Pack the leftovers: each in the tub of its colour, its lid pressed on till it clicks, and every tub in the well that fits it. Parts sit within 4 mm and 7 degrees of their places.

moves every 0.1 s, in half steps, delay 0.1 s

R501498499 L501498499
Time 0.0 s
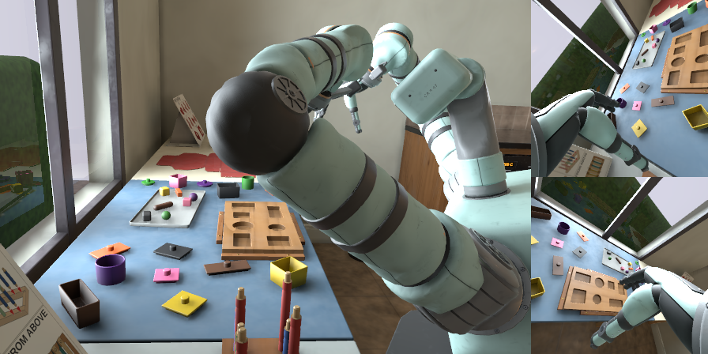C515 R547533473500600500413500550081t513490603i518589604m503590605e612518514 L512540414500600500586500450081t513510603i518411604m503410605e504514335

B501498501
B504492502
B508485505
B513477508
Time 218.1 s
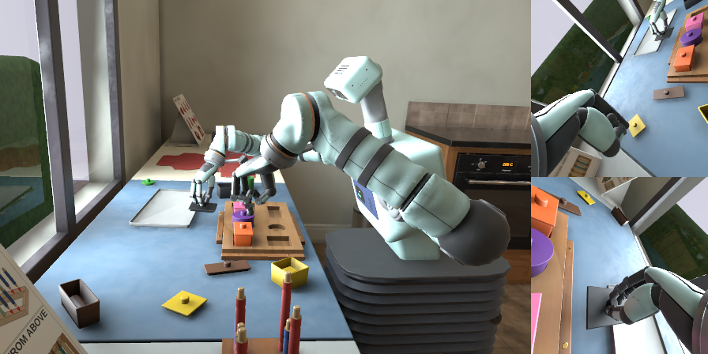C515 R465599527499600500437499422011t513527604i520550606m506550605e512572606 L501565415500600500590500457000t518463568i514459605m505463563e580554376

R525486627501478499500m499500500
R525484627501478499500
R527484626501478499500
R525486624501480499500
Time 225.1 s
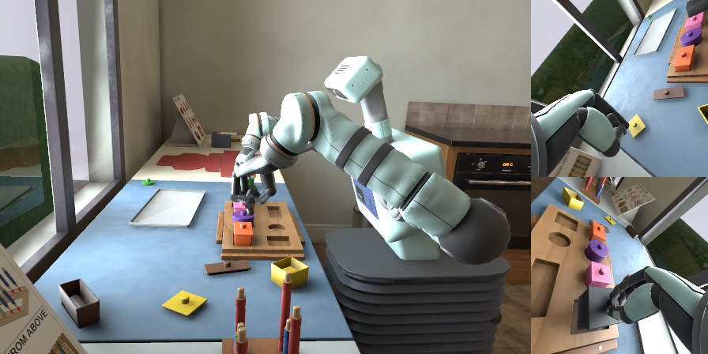C515 R493591548503600496444499417010t512528604i520551605m505550605e539560633 L501565415500600500590500457000t518463568i514459605m505463563e580554376

R500508497517508492500
R500508497510502496500
R501508499
R501508501
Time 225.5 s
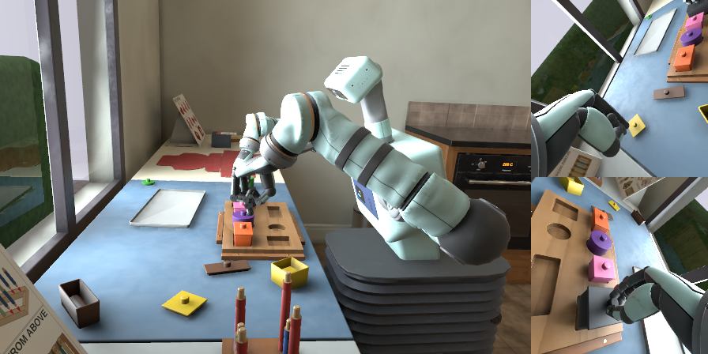C515 R492594548509599507440511420010t512528604i520551605m505550605e533560630 L500565415500600500590500457000t518463568i514459605m505463563e579554376

R497506497
R496502493
R500504500492500506500
R506508508483500511500
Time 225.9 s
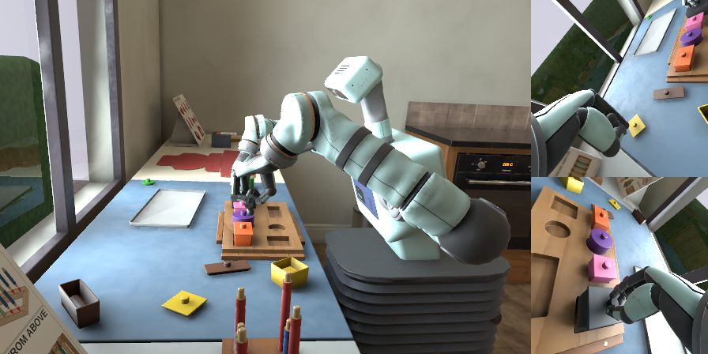C515 R491595547508599506440510420010t512528604i520551605m505550605e531561629 L500565415500600500590500457000t518463568i514459605m505463563e580554376

R508512511
R508512508
R504506504499500501500
R501500501
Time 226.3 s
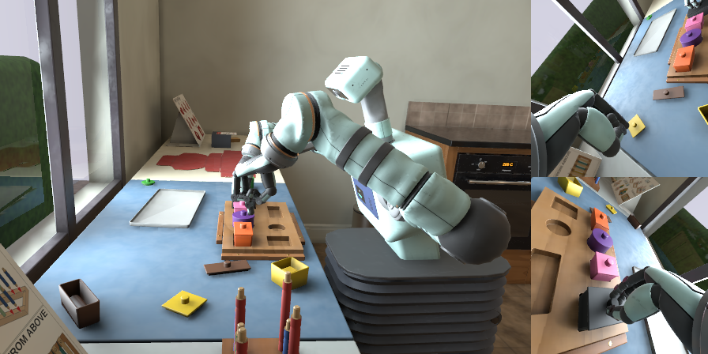C515 R493598548504600499440502420010t512528604i520551605m505550605e537563633 L501565416500600500590500457000t518463568i514459605m505463563e580554376

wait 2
Rt501502500i500499500
Rt500499500i500499500
Ri500501500m500501500
Rt500498500i500502500m500502500
Rt500498500i500503500m500503500
Rt500497500i500503500m500504500
Rt500495500i500505500m500505500
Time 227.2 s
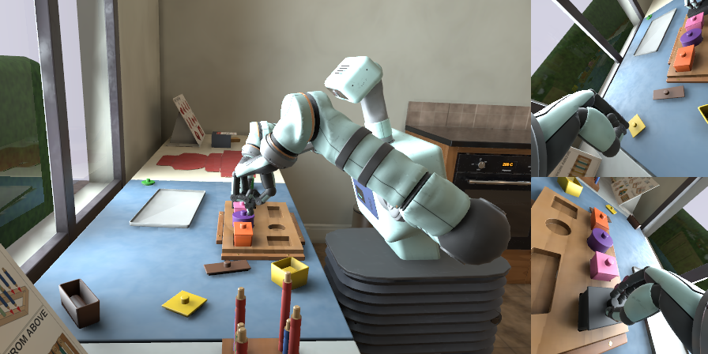C515 R492598548503600499440501420015t512525605i520553606m505553605e538563633 L501565415500600500590500457000t518463568i514459605m505463563e579554376

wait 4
Rm501501500
hold
hold
Lt500499502i500498501
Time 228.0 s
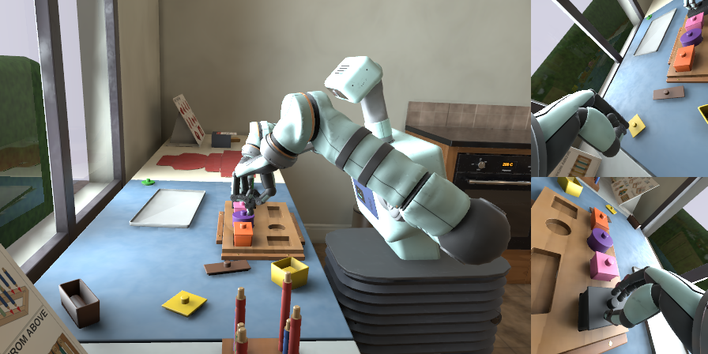C515 R492598548503600499440501420024t512521605i520557606m506558605e538563633 L501565415500600500590500457000t518463568i514459605m505463563e579554376

Lt499500513i499486503m499500509
Lt497514531i501469503m499488529
Lt496539534i504464501m499469539
Lt496544523i505464497m501451532
Li505480497m501463515
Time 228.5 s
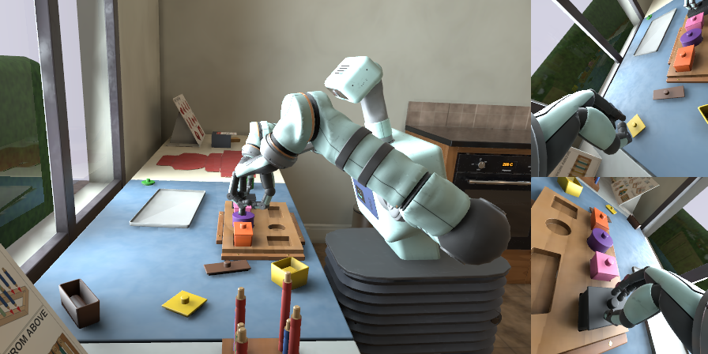C515 R492598548503600499440501420024t512521605i520557606m506558605e538563633 L501565415500600500590500457017t515474597i515435609m504454591e579554376

Lt499518499i503487497m501477502
Lm501489499
hold
Lm500496500
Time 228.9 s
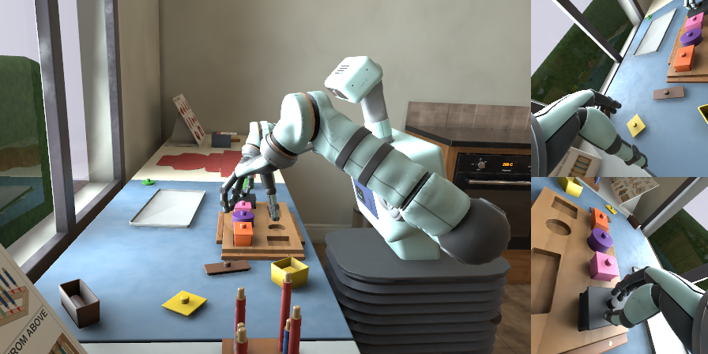C515 R492598548503600499440501420024t512521605i520557606m506558605e538563633 L501565415500600500590500457081t513509604i520414605m505414605e579554376

R503492503t501497500i500504500m500503500 L500500500t500492501i500503500m500505500
R503476506500502500500t501496500m500504500 L490512501t500486501i500509500m500512500
R500462514500504500500 L479528501t500484501i500511500m500512500
R497456537500508500500t500498500 L466542500t500486500m500512500
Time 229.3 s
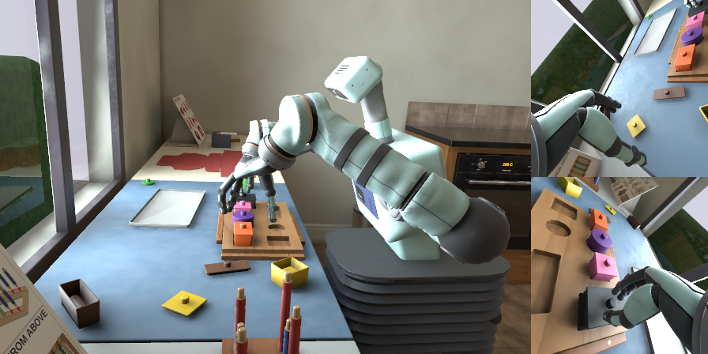C515 R493596549503600499440501420029t513519605i520560606m506560605e538561633 L499566416500600500590500457074t513503604i520417606m505416605e579553376

R496456561500514503500 L456552499500502500500t500486500i501508499m500512500e482486504
R494452582501518504500 L448564499t500493500i500511500m500512500e462518501
R493448595501522504500 L442574499500502503500t500494500i500512500m500511500
R493446600503524503500 L438576500t500496500i500505500m500505500
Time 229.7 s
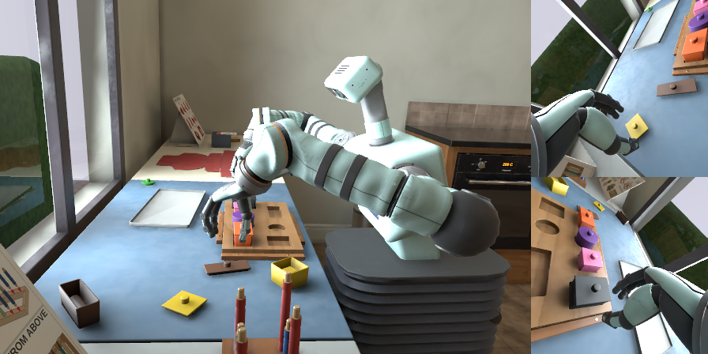C515 R491587561502600499432500427032t513517605i520561606m506562605e550550638 L489578415501600500590499456044t513487604i520429605m505432605e575553377

R493448598503522503500 L439574501499502501500i500505500m500503500
R494454585501518501500 L448562501i500501500m500502500
R497462571500516500500 L459550501t500501500m500501500
R499472552500512500500 L470536501t500499500i500501500m500501500
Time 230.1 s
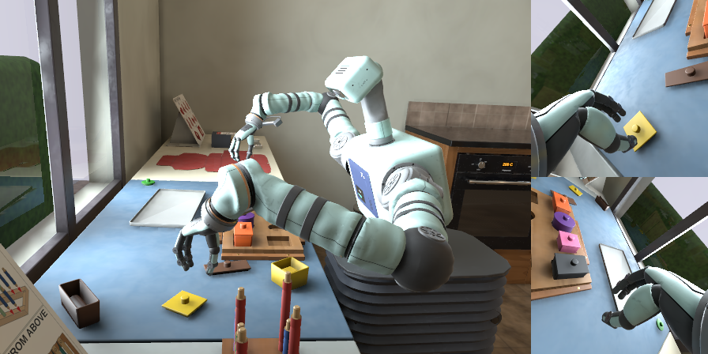C515 R489576582500600500421500439032t513517605i520561606m506562605e569532636 L476595415501600500589499454034t513484604i520437605m505438605e562568379

R500480534500508500500 L482522501t500497500i500503500m500502500
R500490517 L493510501t499500500i500501500m500501500
R503496506 Lt499500500m500499500
Lt500501500m500499500
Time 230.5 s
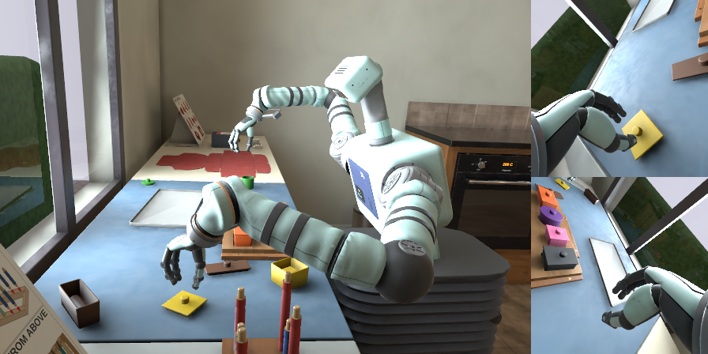C515 R488572590500600499417499444032t513517605i520561606m506562605e574528635 L471601415500600500589499454031t513482604i520439605m505440605e559573380

hold
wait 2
L500496500
hold
hold
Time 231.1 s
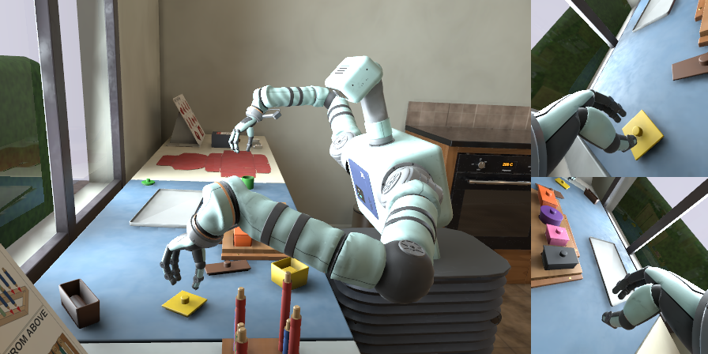C515 R488572590500600499417499444032t513517605i520561606m506562605e574528635 L471601415500600500589500455032t513483604i520438605m505438605e558573380

L503510500501502501500t500499500i500501500m500501500
L503522500
L503526500t501492499i500504499m500504499
L501524501t500498500i500502500m500502500
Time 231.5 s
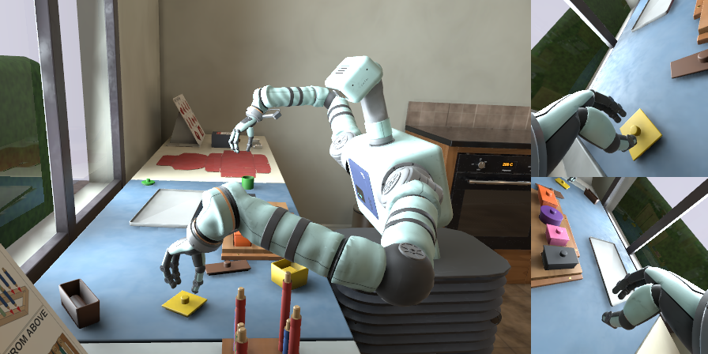C515 R488572590500600499417499444032t513517605i520561606m506562605e574528635 L471603415500600500589500454031t513483604i520439605m505439605e559574380

L501522501t500495499i500503499m500503499
L503518500t501487497i499507499m500507498
L503508500t500499500i500500501m500501500
Lt500494499i500503500m500503500
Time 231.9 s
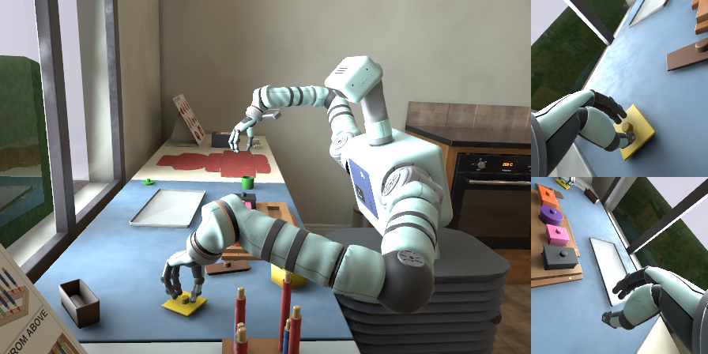C515 R488572590500600499417500444032t513517605i520561606m506562605e574528635 L471609415500600500589500454020t513476603i520443604m505443604e560577381

Lt499507502i501498501m500497502
Lt499500501i500504500m500503501
Lt499499501i500504500m500504500
Lt500499500i500503500m500503500
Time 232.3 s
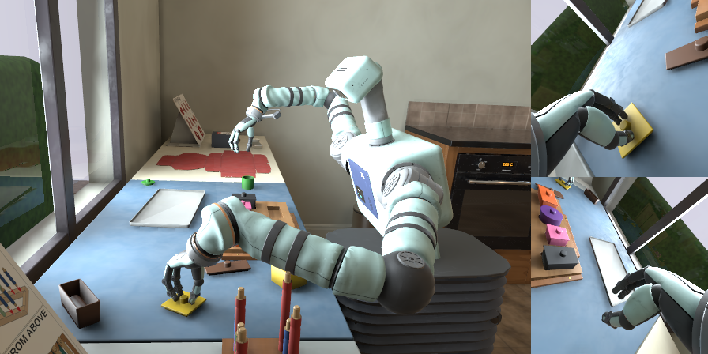C515 R488572590500600500417499444032t513517605i520561606m506562605e574528635 L471609415500600500589500454018t513475604i520445605m505445605e560577381

Lt501494499i500503499m500503499
Lt501486496i499506498m500506498
Lt500499500i500501500m500501500
Lt500496499i500503500m500503499
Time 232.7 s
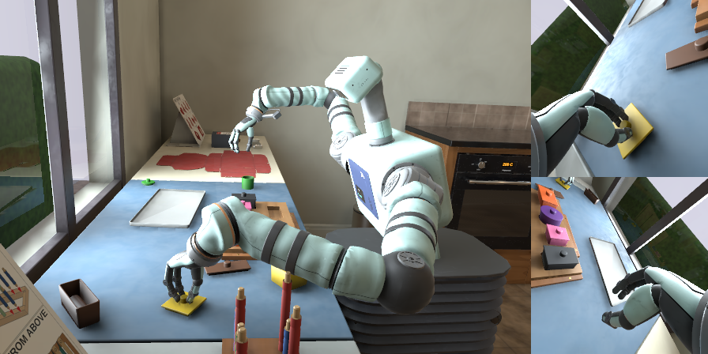C515 R488572590500600500417500444032t513517605i520561606m506562605e574528635 L471609415500600500589500454009t513470604i520448605m506449605e560577381

Lt501491496i499506498m499506497
Lt501491497m499505498
Li499505499
Lm500504499
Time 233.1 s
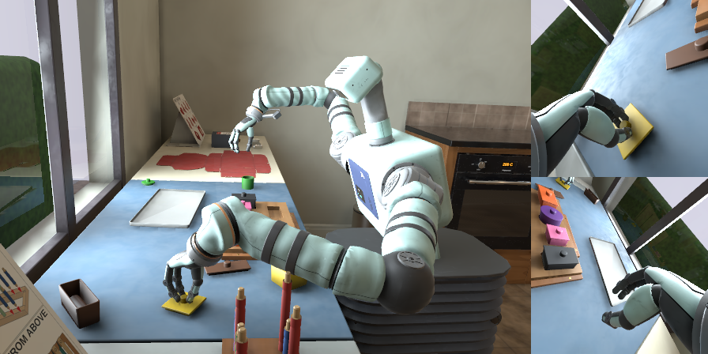C515 R488572590500600500417500444032t513517605i520561606m506562605e574528635 L471609415500600500589500454009t513471603i520449605m505450604e560577381

hold
Lt500493498
L504488501t500495499i500503499m500502499
L508472503t500497499i500502499
L521466510500504500500t500498500m500501500
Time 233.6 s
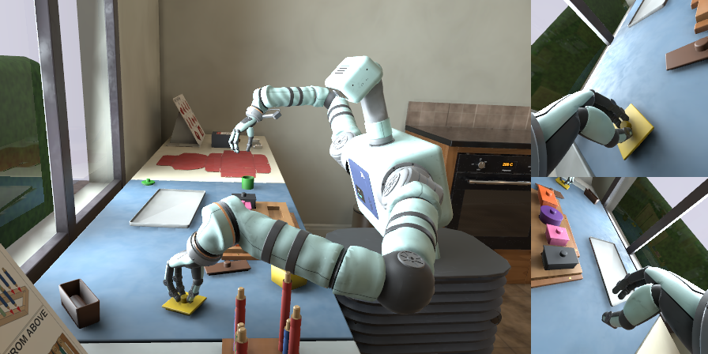C515 R488572590500600500417500444032t513517605i520561606m506562605e574528635 L471609416500600500589500454009t513471604i520449605m505450605e560577380

L541470521500510500500i499501500
L562474531500516500500t500498500m501500500
L582476540500520500500t500498500
L595476547501522499500e555462484
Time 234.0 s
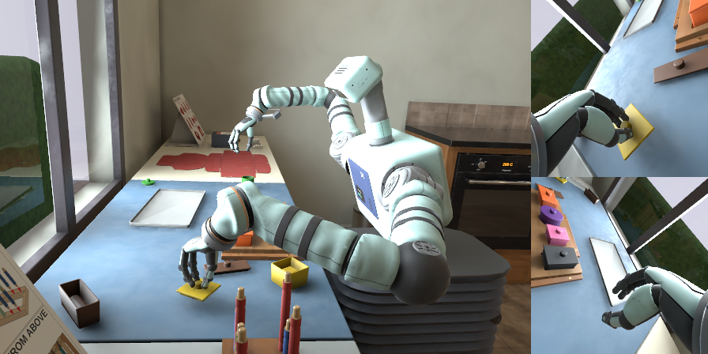C515 R488572590500600499417500444032t513517605i520561606m506562605e574528635 L479602420499600500585500448010t513472604i520449605m505449605e565571378

L603474552501524499500t500499500e561458487
L607474554501526499500t500499499i500501499e557466492
L606474552501526499500e552494493
L598478547501524499500e542520494
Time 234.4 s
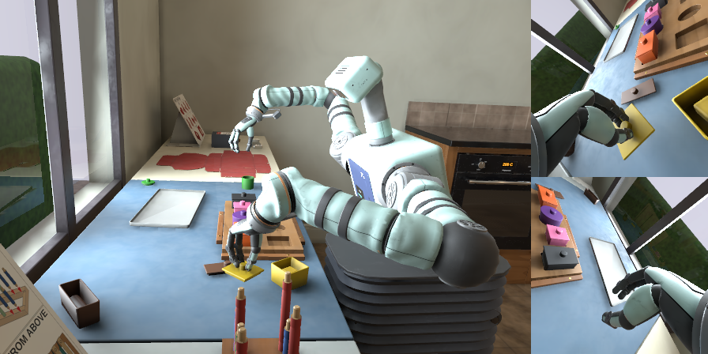C515 R488572590500600499417500444032t513517605i520561606m506562605e574528634 L504597432499600500573500432011t513473604i520449605m506449605e582563375

L585480540501522499500e531522497
L568484531500516497500e518516499
L550486524500512497500e510510499
L530492516501508499500
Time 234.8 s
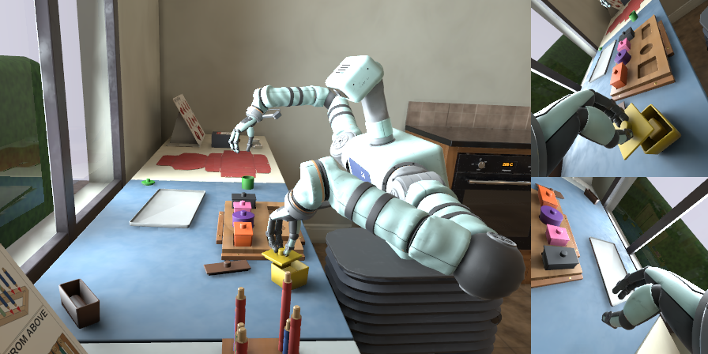C515 R488572590500600499417500444032t513517605i520561606m506562605e574528635 L519594440499600500564500423011t513473604i520449605m506449605e586566374

L514494506
hold
hold
hold
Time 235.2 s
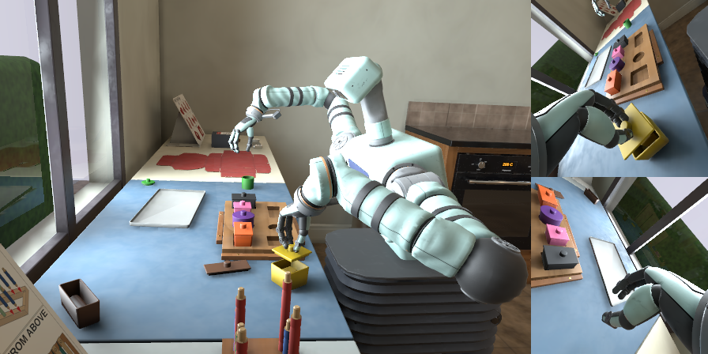C515 R488572590500600500417499444032t513517605i520561606m506562605e574528634 L523593442500600500561500421011t513473604i520449605m506449605e587568374

L501506499499504490500
L500514497497506480500
L499516499497504483500
L500516500499500490500
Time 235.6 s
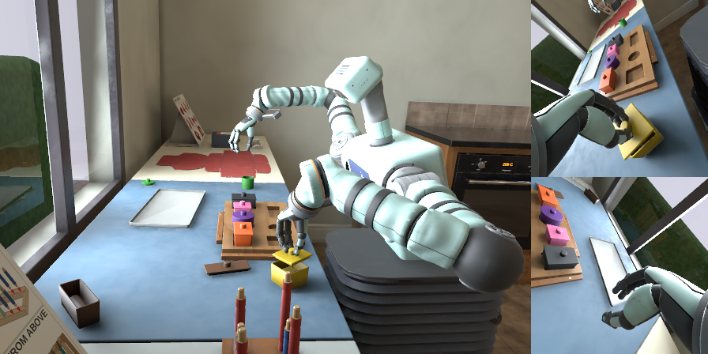C515 R488572590500600500417500444032t513517605i520561606m506562605e574528634 L523595442509600499559494419011t513473604i520449605m506449605e585564374

L501514499499500496500
L501510499
L494504500
L489500503500500503500
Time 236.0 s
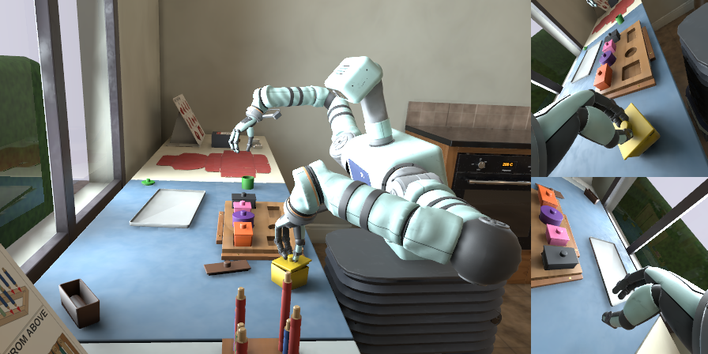C515 R488572590500600500417499444032t513517605i520561606m506562605e574528634 L522599441512599498558491419011t513473604i520449605m506449605e584561375

L496504501503500514500i500500501
L507508499504500524500
L511506497503500517500
L510502499500500506500i500501499
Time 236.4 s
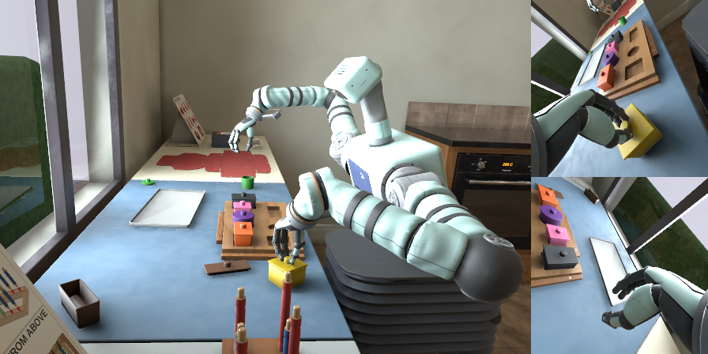C515 R488572590500600499417499444032t513517605i520561606m506562605e574528634 L521600442501600500559500419012t513473604i520448606m506449605e586567374

hold
hold
hold
hold
L504504499t501498500
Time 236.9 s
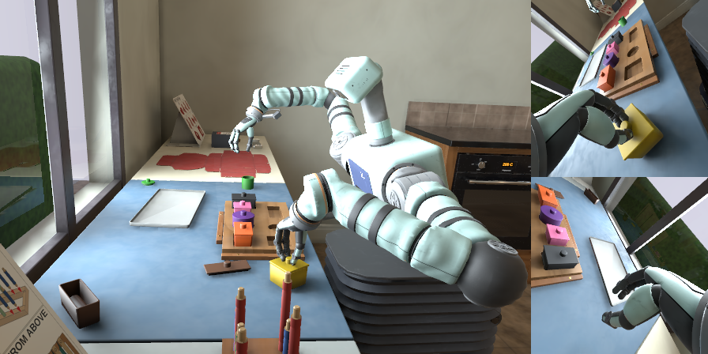C515 R488572590500600499417499444032t513517605i520561606m506562605e574528635 L522600442500600500559500419012t512473604i520448605m506449605e588569374

L504508499t501497500
L503512497
L501516499
L501518499
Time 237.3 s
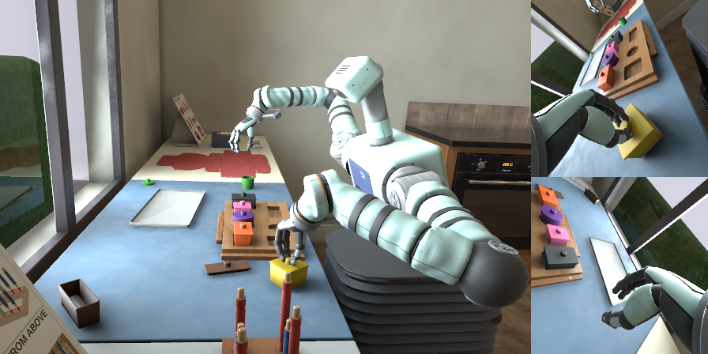C515 R488572590500600499417499444032t513517605i520561606m506562605e574528635 L522600442500600500559500419011t512472604i520448605m506449605e588570374

L503522497
hold
L503520497
L503510497
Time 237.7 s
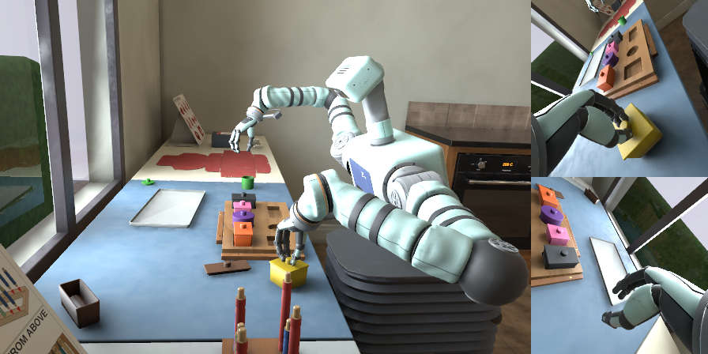C515 R489572590500600499417499444032t513517605i520561606m506562605e573528635 L522600442500600500559500419011t512472604i520448605m506449605e588569374

L504500499
L504498499
Li500502500m499501500
hold
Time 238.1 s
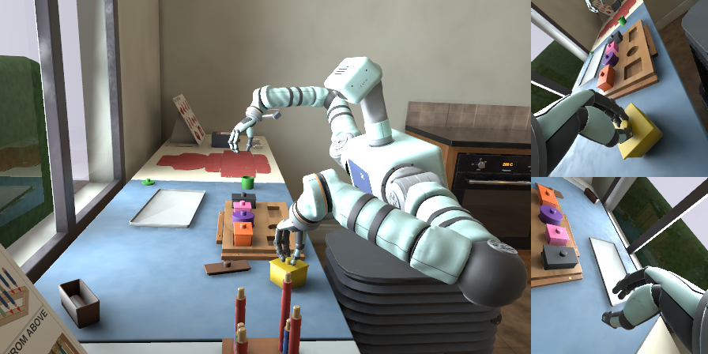C515 R488572590500600500417500444032t513517605i520561606m506562605e573528635 L522600442500600500559500419011t513472604i520448605m506449605e588569374

Lt500498500
Lm500502499
L503496500
L501480501
L501464507500502500500
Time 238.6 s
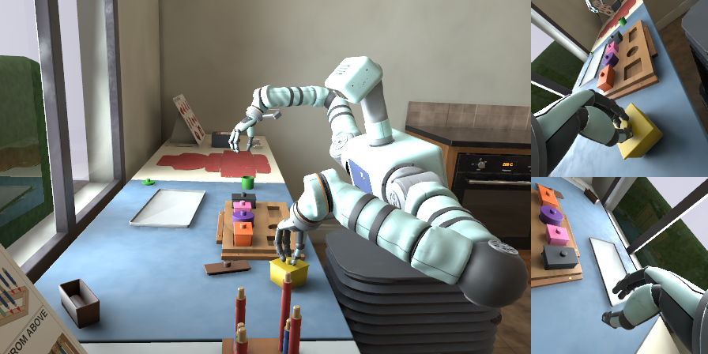C515 R488572590500600500417499444032t513517605i520561606m506562605e574528634 L522600442500600500559500419011t513472605i520449605m505449605e588568374

L499458524500510500500t500496499i499503500m500502500
L499462544500518500500
L500476557500524500500
L500488557501524499500e479312552
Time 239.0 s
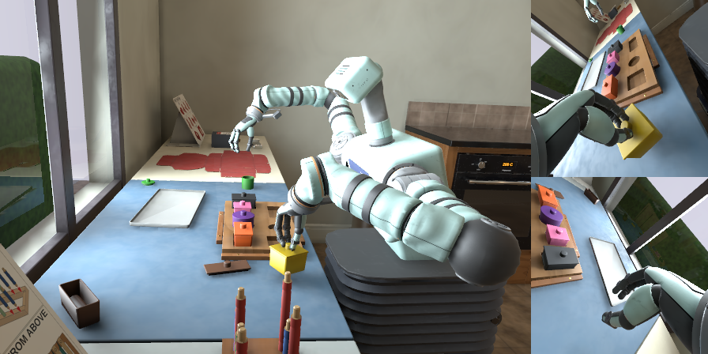C515 R488572590500600500417499444032t513517605i520561606m506562605e574528634 L521593447500600499553499415010t512472605i520449606m505450605e582559375

L497494554501522501500e480296585
L492496574500528503500e442362589
L490498598501540501500e405432578
L492498602503542500500e401478562
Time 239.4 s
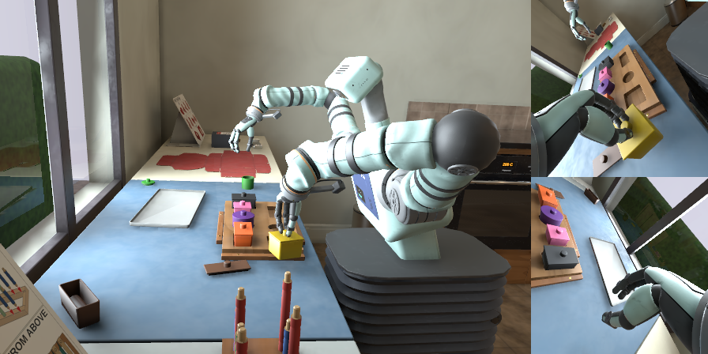C515 R489572590500600500417499444032t513517605i520561606m506562605e574528634 L520591461500600498535498406010t512472605i520449606m505450605e575522390

L493498586503536500500e415502548
L497496565503528500500e436508533
L503496545506518500500e453514521
L504496524504510501500e473512510
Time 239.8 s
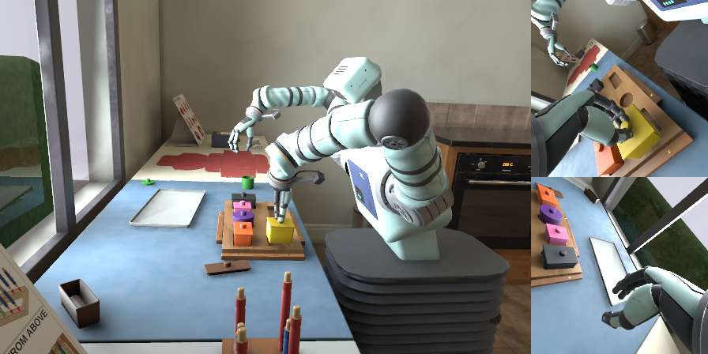C515 R488572590500600500417500444032t513517605i520561606m506562605e574528634 L518591480500600498508498400010t512472605i520449606m505450605e557519402

L501498507
hold
L501498499
hold
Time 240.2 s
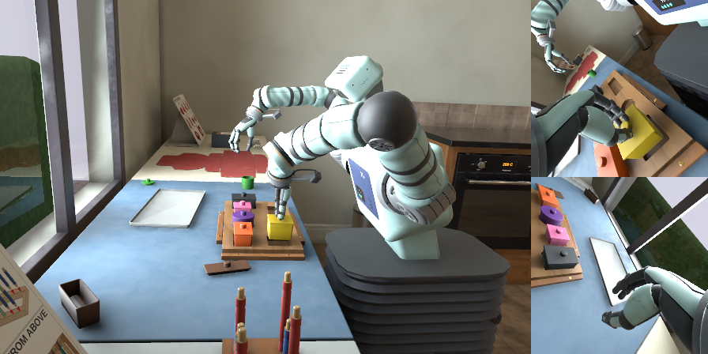C515 R488572590500600499417499444032t513517605i520561606m506562605e574528634 L518591484500600500504500400010t512472605i520449606m505450605e554520403

hold
hold
L503498497
hold
hold
